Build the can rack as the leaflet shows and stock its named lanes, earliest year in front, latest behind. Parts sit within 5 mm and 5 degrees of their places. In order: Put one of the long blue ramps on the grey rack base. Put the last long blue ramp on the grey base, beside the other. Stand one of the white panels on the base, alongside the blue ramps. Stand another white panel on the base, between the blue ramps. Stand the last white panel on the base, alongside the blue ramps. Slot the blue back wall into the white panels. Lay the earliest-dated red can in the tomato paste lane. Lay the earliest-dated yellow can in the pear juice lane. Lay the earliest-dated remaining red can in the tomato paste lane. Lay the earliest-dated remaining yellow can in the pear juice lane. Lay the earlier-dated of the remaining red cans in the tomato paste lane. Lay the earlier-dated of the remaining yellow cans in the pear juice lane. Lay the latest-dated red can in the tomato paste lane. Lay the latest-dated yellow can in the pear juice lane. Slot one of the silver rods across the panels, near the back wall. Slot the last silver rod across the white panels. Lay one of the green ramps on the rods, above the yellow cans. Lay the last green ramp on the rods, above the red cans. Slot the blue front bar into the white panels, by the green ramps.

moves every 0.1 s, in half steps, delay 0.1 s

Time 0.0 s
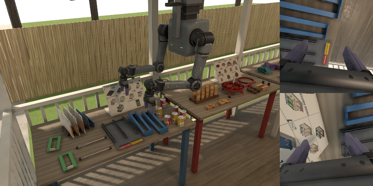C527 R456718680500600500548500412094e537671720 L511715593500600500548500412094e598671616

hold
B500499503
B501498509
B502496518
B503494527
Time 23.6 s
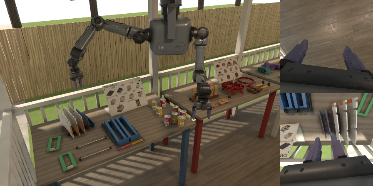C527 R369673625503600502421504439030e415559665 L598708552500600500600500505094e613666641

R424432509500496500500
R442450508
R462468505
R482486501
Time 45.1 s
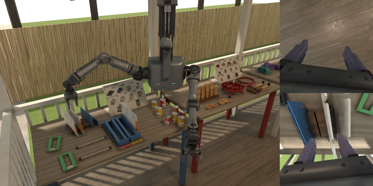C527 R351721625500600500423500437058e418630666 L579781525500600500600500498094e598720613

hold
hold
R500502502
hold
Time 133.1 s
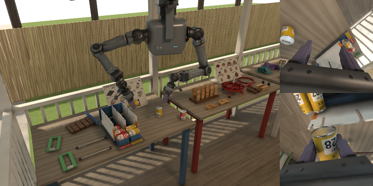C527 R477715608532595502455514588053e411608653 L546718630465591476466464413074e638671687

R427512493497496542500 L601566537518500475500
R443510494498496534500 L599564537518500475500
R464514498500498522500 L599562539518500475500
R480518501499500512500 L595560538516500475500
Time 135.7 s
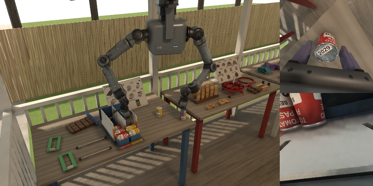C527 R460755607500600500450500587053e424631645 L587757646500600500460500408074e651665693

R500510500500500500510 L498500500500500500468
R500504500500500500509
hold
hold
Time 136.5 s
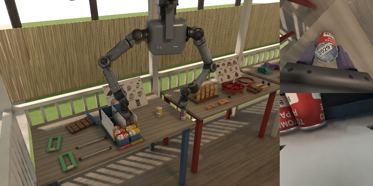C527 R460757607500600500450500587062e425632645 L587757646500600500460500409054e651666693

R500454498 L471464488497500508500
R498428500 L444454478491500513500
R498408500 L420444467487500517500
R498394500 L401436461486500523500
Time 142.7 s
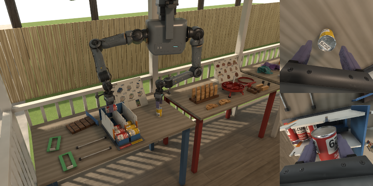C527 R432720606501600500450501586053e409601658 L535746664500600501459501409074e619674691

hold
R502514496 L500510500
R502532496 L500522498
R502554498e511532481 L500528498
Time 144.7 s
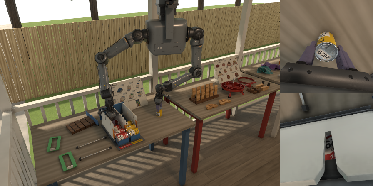C527 R432755606500600500450500587062e419625649 L535757664499600500460500409054e618674687

R500498500 L500498500
R500484500 L498486498500500502500
R500464500 L495472492498500504500
R500434500 L486460477495500508500
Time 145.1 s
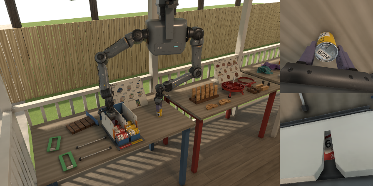C527 R432754606500600500450500587062e418624649 L535756664499600500459499409054e618674687

R500410500 L477452461491500515500
R500392498 L468442446487500519500
R510390499502500496512 L464436438484500523500
R538408501503502484500 L461430432482500525500
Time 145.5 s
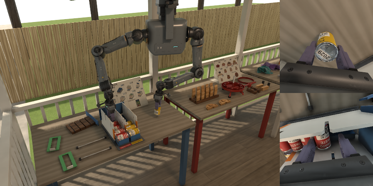C527 R432735606500600499450500587062e412611653 L530746656489599493460489409054e621674685

R571430505504502470500 L459424429482500525500
R597440509505504460500 L457422427482500527500e508494473
R615438510505504452500 L457420427482500527500e506494472
R625438509504504448500 L459420429480498527500e506494468
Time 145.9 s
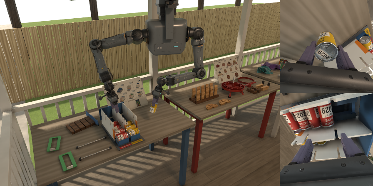C527 R446718607519598501452508588074e409601657 L521729641469593480464469412054e623673679

R627436509504506446500 L459422429480498527500e504494466
R623436510504506446500 L461424432482500527500e502492466
R615438508505504450500 L464428436484500525500
R599448507503502458500 L468438444485500521500
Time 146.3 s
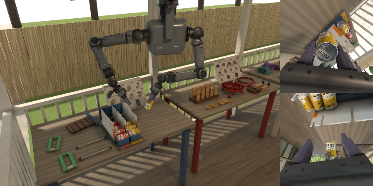C527 R473704609555583503462522590074e408597660 L512712625452581467473451417054e624672672

R582464504504502466500 L475448456487500517500
R562488504502502478500 L482462467491500513500
R542508503501502490500 L489476479495500508500
R522510502 L495488490496500504500
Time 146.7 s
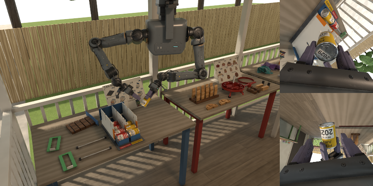C527 R491696610574567503470529591074e408600659 L506701615441571460480440422054e623670667

hold
hold
hold
R512510499
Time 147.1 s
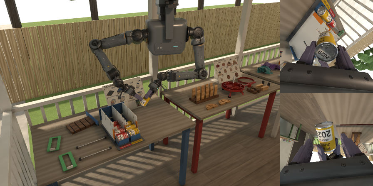C527 R494698611575566503471529591074e409602658 L505699614440569459481439423054e623670666

R526522500500502500500
R534528502
R536530502
R532528502
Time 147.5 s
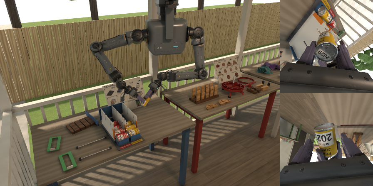C527 R499702611575566503471529591074e410606656 L505699614440569459481439423054e623670666

R524522502500500500468
R512512501
hold
hold
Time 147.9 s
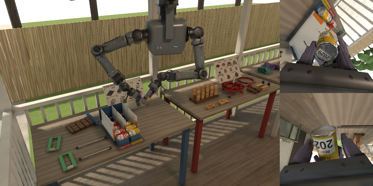C527 R504706611575566503471529591074e412612654 L505699614440569459481439423054e623670666

R500500500
hold
hold
hold
hold
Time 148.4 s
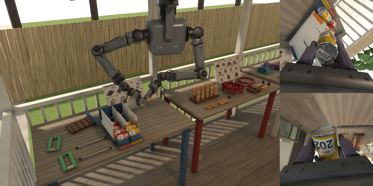C527 R504706611575566503471529591055e412612654 L505699614440569459481439423054e623670666

hold
L500500500500500500521
hold
hold
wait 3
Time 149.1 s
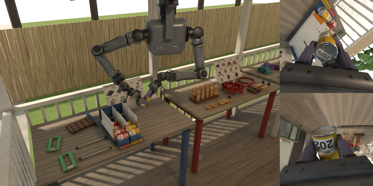C527 R504706611575566503471529591053e412612654 L505699614440569459481439423065e623670666

L500498500
L508490505
R498500498 L517480511
R490508497500500502500 L521478515
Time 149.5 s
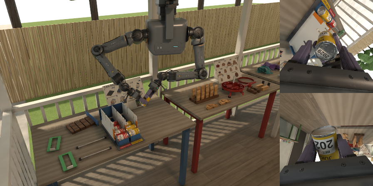C527 R504706611575566503471529591053e412612654 L506698614440569459481439423075e624670666

R478514496500500506500 L519478511
R462514501499498514500 L510488505
R446514508498498524500
R429516513496496536500 L498500502
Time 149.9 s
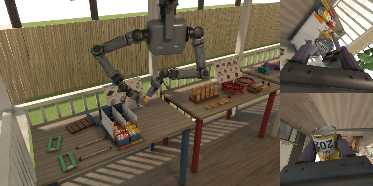C527 R499709611571570503469527591053e412611654 L510694616440569459481439423075e627670668

R415518516497494544500
R403518517495494548500
R395520517495494550500
R397518517495496550500
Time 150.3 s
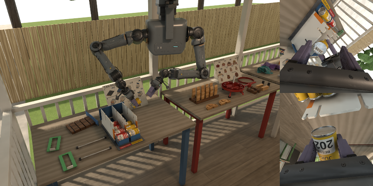C527 R481713614545589502459519589053e410605656 L510694617440569459481439423075e627670668

R405516515495496548500
R419512514497496542500
R435510513498496532500
R457514509500498522500
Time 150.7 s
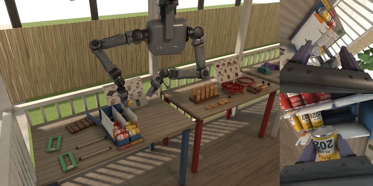C527 R460717618511599500451505587053e409602658 L510694617440569459481439423075e627670668

R476518504499498514500
R490510501
R498502500
hold
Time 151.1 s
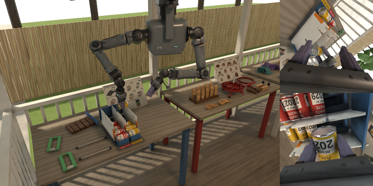C527 R454720619500600500450500586053e409604657 L510694617440569459481439423075e627670668

hold
R500514500500502500500
R500532498
R502554500e511530483
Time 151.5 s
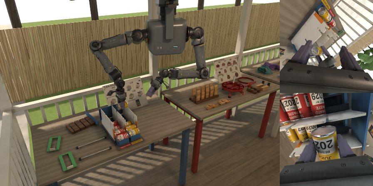C527 R454721619500600500450500587053e409605657 L510694617440569459481439423075e627670668

R500572500
R500582498
R500586500
R500580500
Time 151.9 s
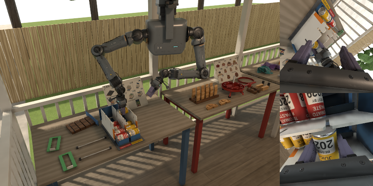C527 R454736618500600500450500587053e413614653 L510694617440569459481439423075e627670668

R500570500
R500550500
R500532500
R498520500
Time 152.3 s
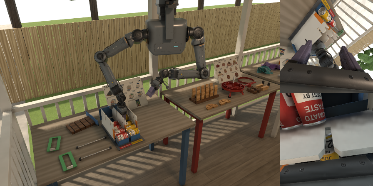C527 R454752618500600500450500587053e418624651 L510694617440569459481439423075e627670668

R500514500500500500510
R500506500500500500509
hold
hold
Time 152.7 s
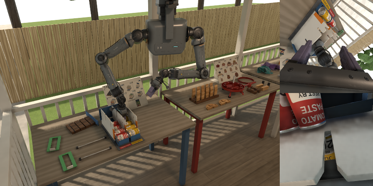C527 R454755618500600500450500587057e419627651 L510694617440569459481439423075e627670668

hold
hold
hold
hold
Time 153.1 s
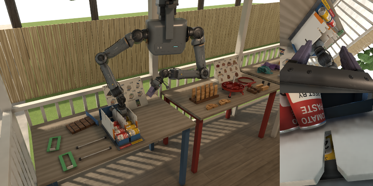C527 R454755618500600500450500587062e419626651 L510694617440569459481439423075e627670668

R500484500 L512496497500506498500
R500464500 L528492494498512494500
R500446498 L547488491497518490500
R500436500 L563484490497524486500
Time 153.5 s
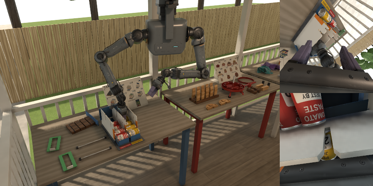C527 R454750619500600500450500587062e417624651 L514693616440571462475438425075e628670669

R500438500 L575484489497530482500e514488471
R500446500 L579482487497532480500e537468419
R500446496 L587480482497532480500e555448398
R498438500 L603478481496538476500e580418384
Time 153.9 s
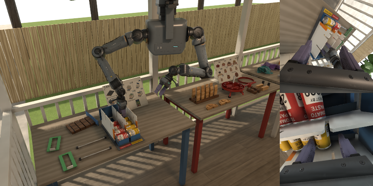C527 R454737618500600499450500587062e413615653 L530689613442577473452440436075e633667663

R492432505502500500470 L617474480496546472500e602384381
R476432508500502500500 L625472477496548470500e605364401
R449440518 L625472479496548470500e599358427
R414464532502504500500 L625472479496548472500e589352448
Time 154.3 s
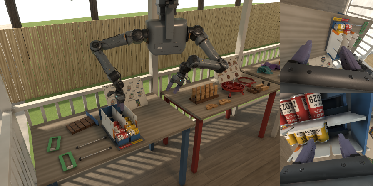C527 R450722620500600499451500587062e409604657 L556683608452587487423451460075e653645640

R392486537 L627470477496548472500e574356467
R380500540500504498500 L627468477496546472500e561362484
R378508538500506500500 L625468477496546472500e550368495
R376510541500506500500 L627468475496548472500e540370503
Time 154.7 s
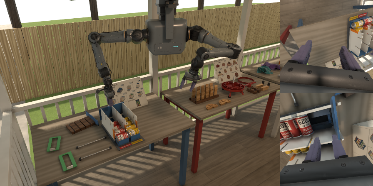C527 R426719628500600500454500589032e406589666 L583677604469595497405469492075e670614633

R378510540 L626468473496548472500e529384510
R378510540498504500500 L618470474494544474500e523396516
R378512540 L607472477494540476500e513410517
R380512540500504500500 L591476482496534478500e509430515
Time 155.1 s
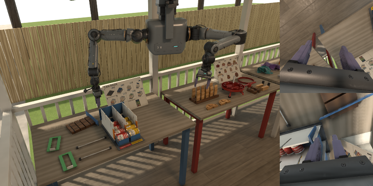C527 R399721637500600500457501590032e406584669 L610670598488599500404488527075e678589635

R380510540500506500500 L571482485497526484500e503444514
R386508538500506502500 L547488489499518488500e498460506
R400508535 L530492494499510492500e496476502
R427506523500502500500 L512496497
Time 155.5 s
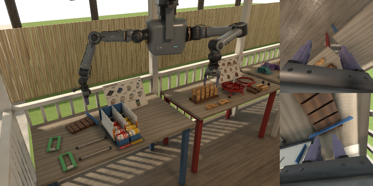C527 R373724646500600500460500592032e406587668 L624666595499600500410499544075e679576639

R455504515
R480502505 L500500500500500500500
hold
R500500500
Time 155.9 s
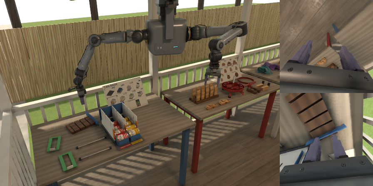C527 R365724649501600500461500592032e406592667 L625666595499600500410500544075e679575639

hold
B501501500
B508504503
B520508507
R504502494 B533513512
B543517515
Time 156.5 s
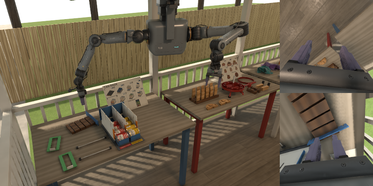C527 R367724644500600500460500592032e409592662 L627666593499600500410499544075e682575636

B551520517
B555521519
B557521520
B556519519
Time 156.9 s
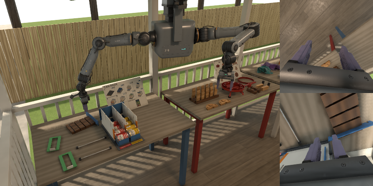C527 R381724613501600500455500589032e421592634 L644666576499600500408500539075e695575623

B552517518
B544515515
B534512512
B523508508
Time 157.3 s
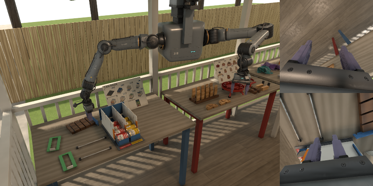C527 R397724582501600500450500587032e436592605 L661666559499600500406500534075e710575609

L498502502 B510503504
hold
hold
hold
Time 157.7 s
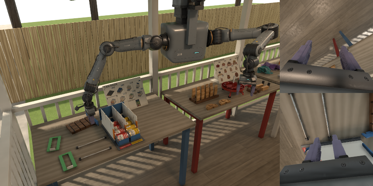C527 R401724574500600500449500586032e440592598 L666666555499600500405499532075e714575606

hold
hold
hold
R500506500 L500506500
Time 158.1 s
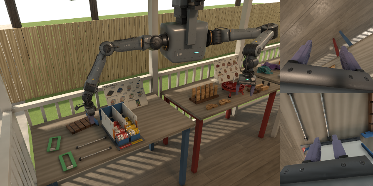C527 R401724574500600500449500586032e440592598 L665666555499600500405499532075e714575606

R500516500e500516500 L500516500e500516500
R500530500e500530500 L500530500e500532500
R500542500e500542500 L500542500e500540500
R500550500e500550498 L500550500e500546498
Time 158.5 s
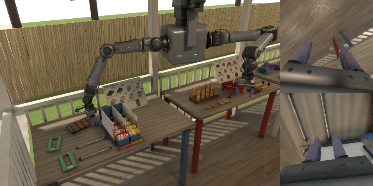C527 R401730574501600500449500586032e440596598 L665671555499600500405499532075e714579606

R502546500e500546498 L500546500e500544500
R500542500e500542500 L500542500e500542500
R498540500e500542500 L500540500e500542500
R500538500e500538500 L500538500e500538500
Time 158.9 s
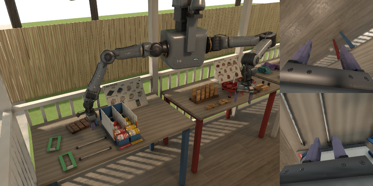C527 R401740574501600500449500586032e440606597 L665682555499600500405499532075e714589605

R500540500e500540500 L500540500e500538500
R500540500e500540500 L500540500e500540500
R500538500e500538500 L500538500e500538500
R500534500e500534500 L500534500e500536502
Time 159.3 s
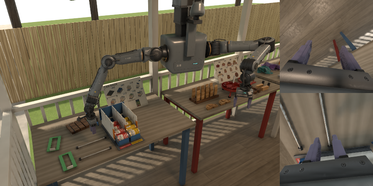C527 R401749574501600500449500586032e440615597 L665690555499600500405499532075e714597605

R500538500e500538500 L500538500e500540502
R500542502e500542502 L502542500e500544500
R500536500e500536502 L500536500e500538500
R500522498e498524502 L500522500e500528502
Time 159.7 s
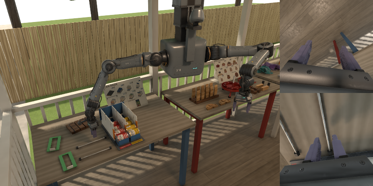C527 R401757574501600500449500586032e440624598 L666699555499600500405499532075e714606605

hold
R500502500 L500502500
hold
hold
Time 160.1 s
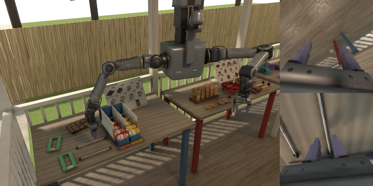C527 R401759574500600500449500586032e440626598 L666701555499600500405500532075e714610606

hold
R498516500
R498532500500502500500
R500542500
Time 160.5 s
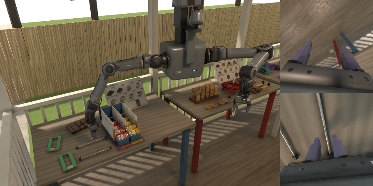C527 R400762574501600500449500586032e440628597 L665701555499600500405499532075e714610606

R500544500
R500540500500500502500
R500530500
R498516500
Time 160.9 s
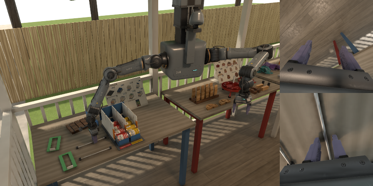C527 R401771574500600500450500586032e441637595 L666701555499600500405500532075e714610606

hold
R500500500
R502500500500500500468
R502502500
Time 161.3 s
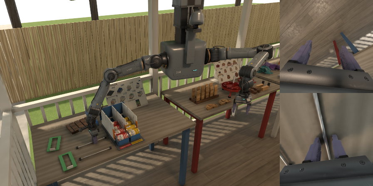C527 R400772574500600500450500586032e442639595 L666701555499600500405500532075e714610606

R500502500
hold
hold
hold
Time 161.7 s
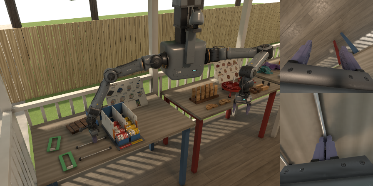C527 R400772574500600500450500586007e442639595 L666701555499600500405500532075e714610606

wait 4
R500502502
hold
hold
R500482502
R500458502
R496426498
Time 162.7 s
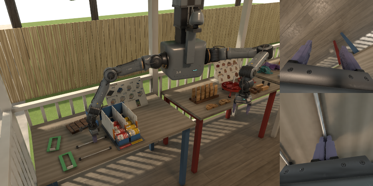C527 R401769574500600500450500586007e441638595 L666701555499600500405500532075e714610606

R496402498
R498388498
R500384500
R500382500
